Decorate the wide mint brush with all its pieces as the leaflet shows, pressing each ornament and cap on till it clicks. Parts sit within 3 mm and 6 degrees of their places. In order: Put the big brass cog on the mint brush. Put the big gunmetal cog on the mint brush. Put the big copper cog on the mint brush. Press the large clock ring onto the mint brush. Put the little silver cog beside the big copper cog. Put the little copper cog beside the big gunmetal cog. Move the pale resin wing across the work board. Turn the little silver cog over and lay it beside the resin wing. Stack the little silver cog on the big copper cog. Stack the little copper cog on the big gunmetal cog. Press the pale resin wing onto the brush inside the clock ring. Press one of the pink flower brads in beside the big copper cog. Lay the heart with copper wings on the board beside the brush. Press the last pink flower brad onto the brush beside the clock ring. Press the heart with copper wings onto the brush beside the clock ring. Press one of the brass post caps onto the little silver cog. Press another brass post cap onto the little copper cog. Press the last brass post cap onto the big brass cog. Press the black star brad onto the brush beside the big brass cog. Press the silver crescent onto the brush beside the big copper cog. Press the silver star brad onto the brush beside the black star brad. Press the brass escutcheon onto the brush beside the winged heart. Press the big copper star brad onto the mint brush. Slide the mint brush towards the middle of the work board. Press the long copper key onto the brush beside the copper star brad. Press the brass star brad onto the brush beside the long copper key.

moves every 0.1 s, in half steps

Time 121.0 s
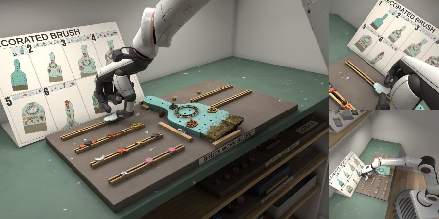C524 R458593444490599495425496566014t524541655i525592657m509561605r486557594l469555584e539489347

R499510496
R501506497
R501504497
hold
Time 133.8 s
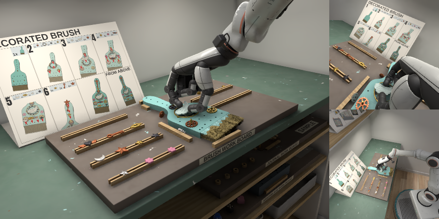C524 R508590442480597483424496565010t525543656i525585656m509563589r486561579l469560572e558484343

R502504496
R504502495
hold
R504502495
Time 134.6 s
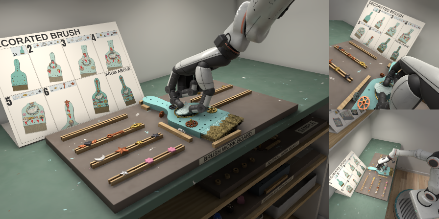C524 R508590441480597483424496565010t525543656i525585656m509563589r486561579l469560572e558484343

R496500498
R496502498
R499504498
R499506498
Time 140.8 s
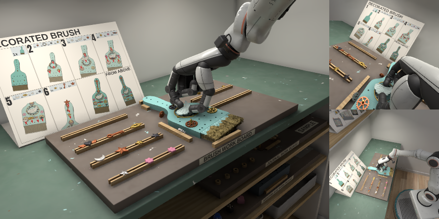C524 R508590441479597484424495565010t524543657i525584655m509563589r486561579l469560572e558484343

R504500495
R503500493
R501500494
R499496496
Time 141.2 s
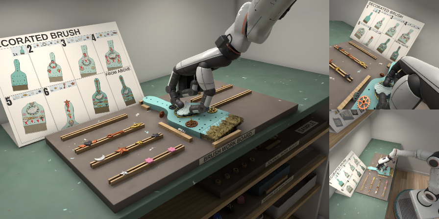C524 R508590441480597484424495565010t524543657i525584655m509563589r486561579l469560572e558484342

R498498497
R497502499
R497504499
R499506498
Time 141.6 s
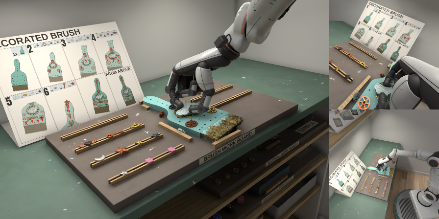C524 R508590441480597484424495565010t524543657i525584655m509563589r486561579l469560572e558484342

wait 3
R499504498
R498504497
hold
hold
Rt501518491i502486493
hold
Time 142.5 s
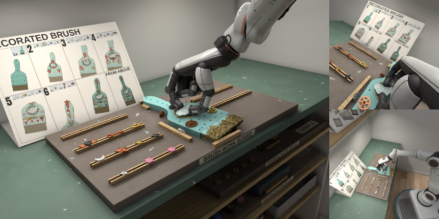C524 R508590441480597484424495565010t524543657i525584655m509563589r486561579l469560572e558484342

R499506498
R499502498
R496500498
hold
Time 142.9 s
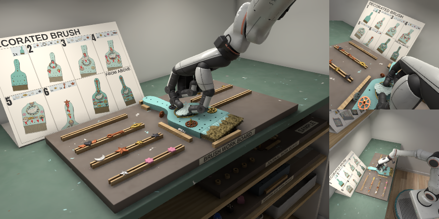C524 R508590441480597484424495565010t524543656i525584655m509563589r486561579l469560572e558484342

R496498501
hold
R496498498
R494496499
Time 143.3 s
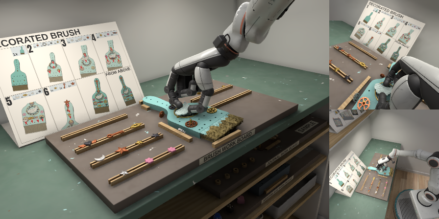C524 R507590441480597484424495565010t524543656i525584656m509563589r486561579l469560572e558484342

hold
R497500499
R498504497
R498506497
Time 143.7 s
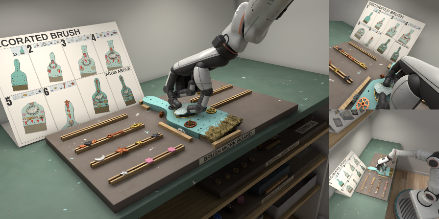C524 R507590441480597484424495565010t524543656i525584656m509563589r486561579l469560572e558484343

hold
R499506496
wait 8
R499504496
R499502498
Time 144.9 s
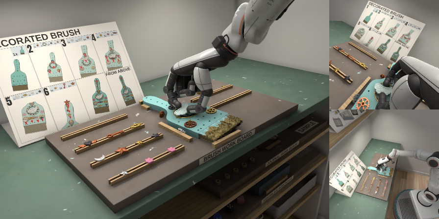C524 R507590441479597484424495565010t524543656i525584656m509563589r486561579l469560572e558484342

hold
R501504497
hold
R499506498
hold
R500504500
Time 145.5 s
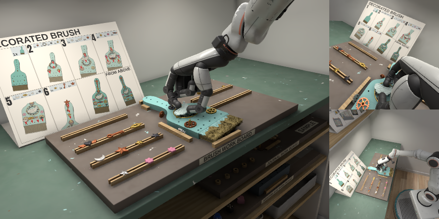C524 R507590441479597484424495565010t525543656i525584656m509563589r486561579l469560572e558484343

hold
R501504497
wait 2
R501506497
hold
R501504502
hold
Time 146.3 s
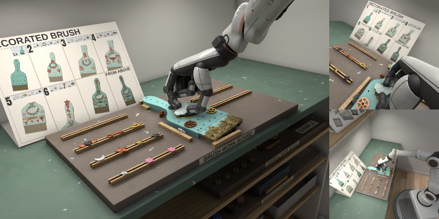C524 R507590441479596484424495565010t525543656i525584656m509563589r486561579l469560572e558484343

R501504502
hold
hold
R503504501
R506502501
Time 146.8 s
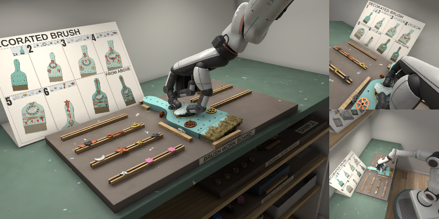C524 R507590441479596484424495565010t525543656i525584656m509563589r486561579l469560572e558484343

R506502501499498498500
R508502502
hold
hold
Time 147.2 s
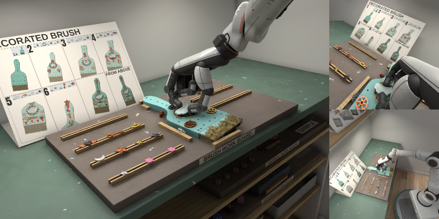C524 R507590442480597483424496565010t525543656i525585656m509563589r486561579l469560572e558484343

hold
R502504499497498499500
R500506500496494498500
R500508500
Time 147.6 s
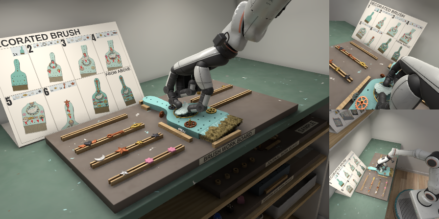C524 R507590442481596481422497563010t525543656i525584656m509563589r486561579l469560572e558485345

R502510499
R502514499
R502518499
R502520499
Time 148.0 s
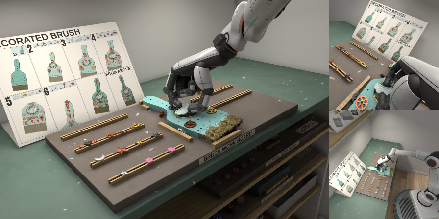C524 R507590442481596481422497563011t525542656i526584655m509563589r486561579l469560572e558485345

R502522499t501519492i502487495
hold
hold
R503516498
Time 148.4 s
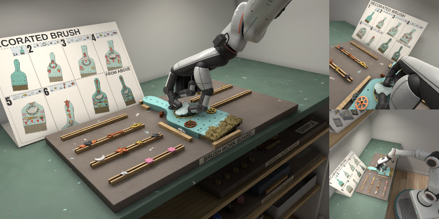C524 R507590442481596481422497563011t525542656i526584654m509563589r486561579l469560572e558485345

R503510498
R503506498
R502502499
R502502499
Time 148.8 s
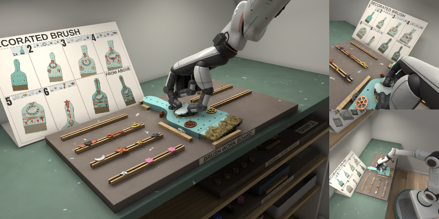C524 R507590442481596481422497563010t525543655i525585656m509563589r486561579l469560572e558485345

hold
hold
R502490499
R506480501t501517493i503486492
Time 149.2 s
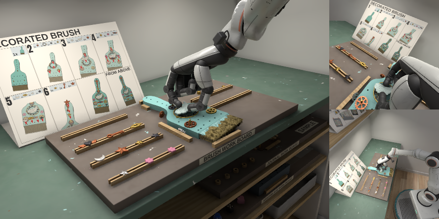C524 R507589442481596481422498563009t525544656i525585657m509563589r486561579l469560572e558485345

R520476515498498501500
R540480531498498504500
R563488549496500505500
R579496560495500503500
